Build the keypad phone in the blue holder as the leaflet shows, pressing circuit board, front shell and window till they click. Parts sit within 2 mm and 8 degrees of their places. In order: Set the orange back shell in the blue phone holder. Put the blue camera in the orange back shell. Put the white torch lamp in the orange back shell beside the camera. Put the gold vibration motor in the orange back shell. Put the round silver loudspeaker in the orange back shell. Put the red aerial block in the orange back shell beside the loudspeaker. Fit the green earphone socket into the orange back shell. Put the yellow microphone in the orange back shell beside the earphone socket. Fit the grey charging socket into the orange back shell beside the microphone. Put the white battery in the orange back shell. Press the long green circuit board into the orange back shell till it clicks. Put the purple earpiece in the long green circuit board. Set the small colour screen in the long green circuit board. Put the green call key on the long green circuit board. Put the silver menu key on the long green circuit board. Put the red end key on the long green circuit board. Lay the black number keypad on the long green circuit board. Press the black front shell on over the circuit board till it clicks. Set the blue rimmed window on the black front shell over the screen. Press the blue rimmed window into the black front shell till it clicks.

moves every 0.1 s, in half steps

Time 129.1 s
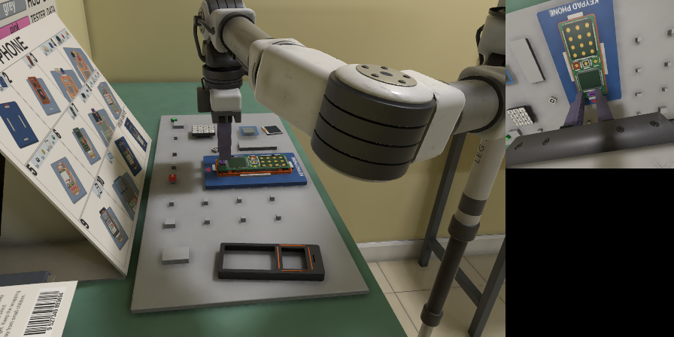C528 R492586419501600500515500401020e528536338

R530484559500494500538
R535492575500492502500
R540496585500492502500
R543500590500492500500
R545500590502492500500
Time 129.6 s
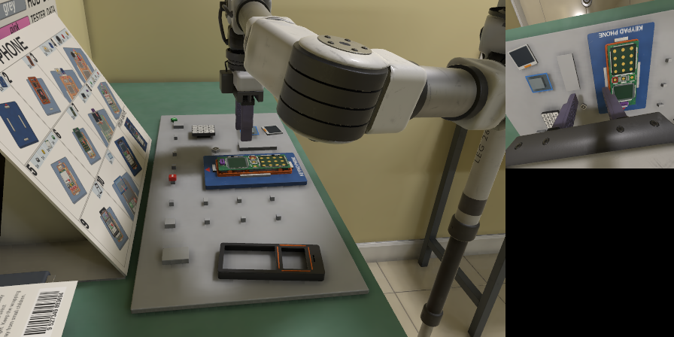C528 R500584438500600499521499402053e520532351

R545500590502492500500
R544502588502492500500
R542510588500492500500
R540518587500492500500
R533526573502494500500
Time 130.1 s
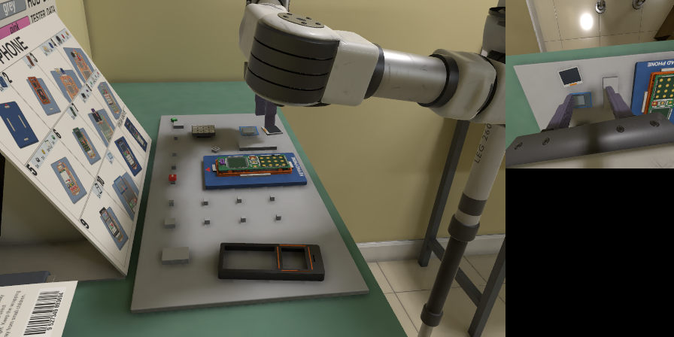C528 R511586460500600499528499404058e512530371

R525530554502496500500
R517526531502496500500
R510516517
R503506508
hold
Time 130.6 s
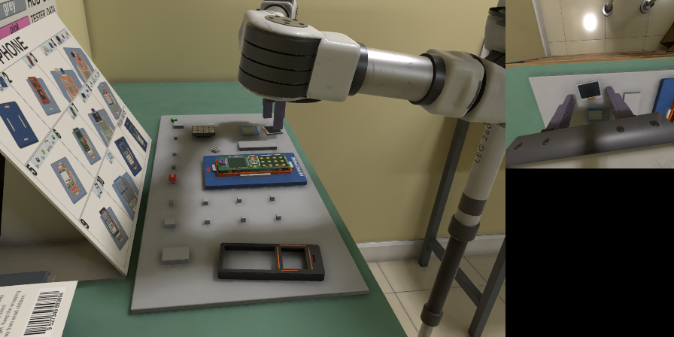C528 R515591469500600500531500405058e510532379

hold
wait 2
R500506500
R500512500498500498500
R500516500
R500516500
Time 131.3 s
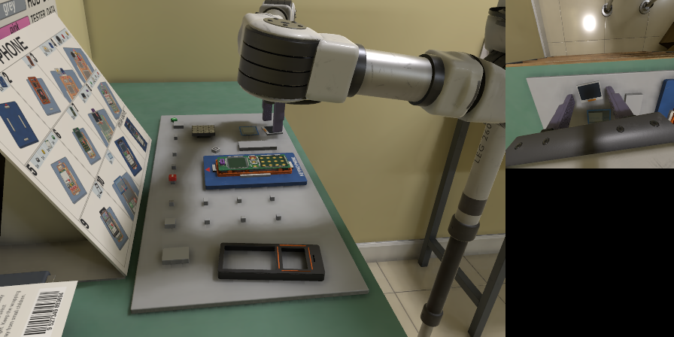C528 R515593469501600499531499405058e510533379

R500514500
R500510500
hold
R500504500
R500502500500500500482
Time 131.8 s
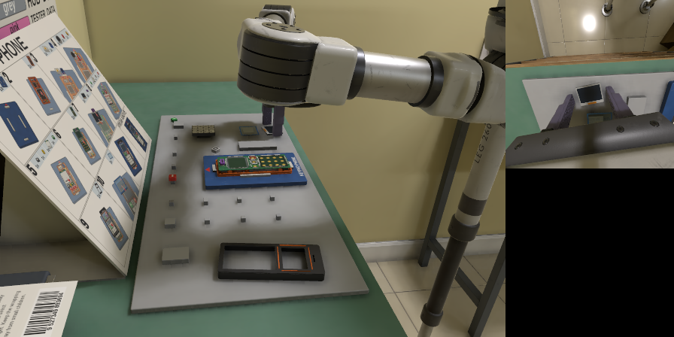C528 R515595469501600499531499405058e510534379

hold
hold
hold
hold
hold
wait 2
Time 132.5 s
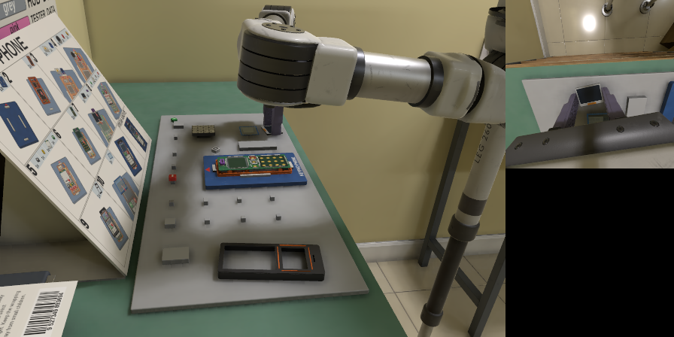C528 R515595469501600499531499405043e510534379

R500492500
R500482498500498500500
R497464492500488500500
R495452484500474500500
R489454473500454500500
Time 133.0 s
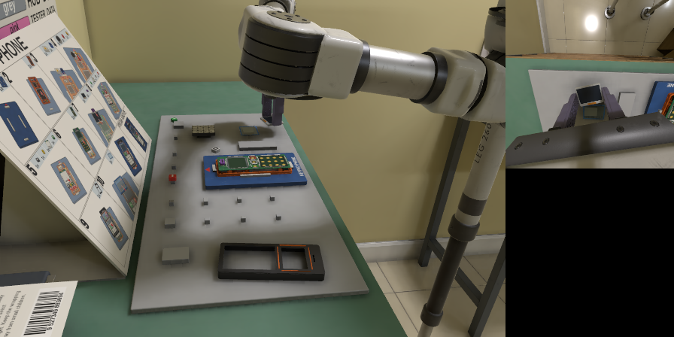C528 R514588467501600500542499409043e511531378

R486466461500436500500e512480461
R481482452500418500500
R481492446500408500500
R480498442500404500500
R478500442500404500500
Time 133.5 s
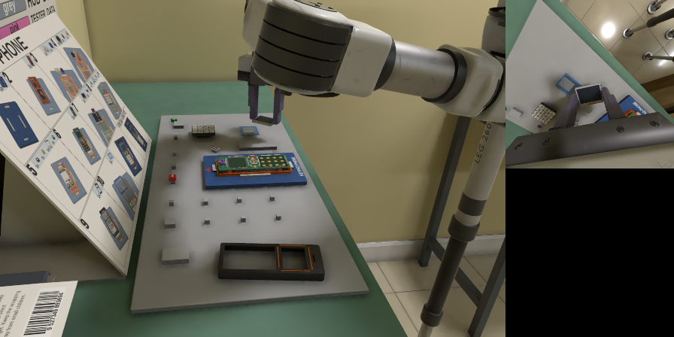C528 R510584454500600500593500462043e515526365

R478500442500404500500
R478502442500404500500
R478500442500402500500
R479500444500402500500
R481500444500404500500
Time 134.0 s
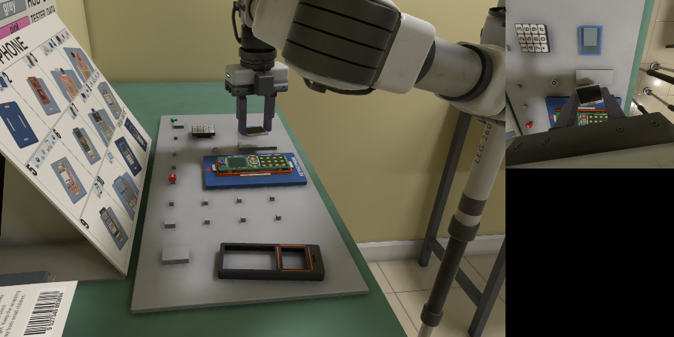C528 R504584439500600500589500545043e522520352

R481500444500404500500
R478500442500402500500e532484461
R478500442500402500500
R478506442500404498500e530496461
R481508444500406498500e524516460
